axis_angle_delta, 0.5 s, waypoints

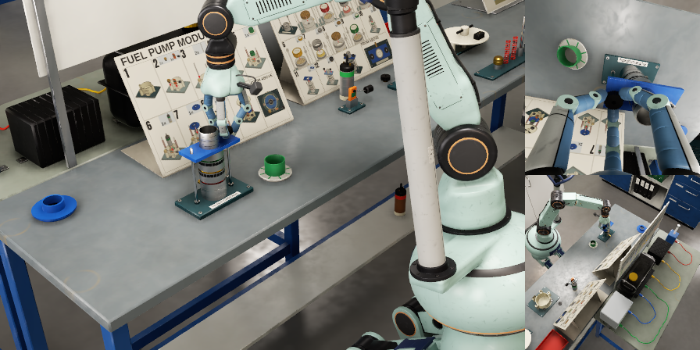R 374 297 158, 0 0 -100, 34 94 0, 21, tips 0 -17 147, 18 9 146, -15 10 146. Base. Camera -765 1224 910, 64 -57 -51, -69 -72 -5

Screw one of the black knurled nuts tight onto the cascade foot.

position: 0.0 0.0 0.1; rotation: 0.25 -0.17 0.95 0.1; gripper: 4.0; thumb: 0.0 -1.2 0.0; index: 0.9 0.6 0.0; middle: -1.0 0.5 0.0
base: 0.0 0.0 0.0
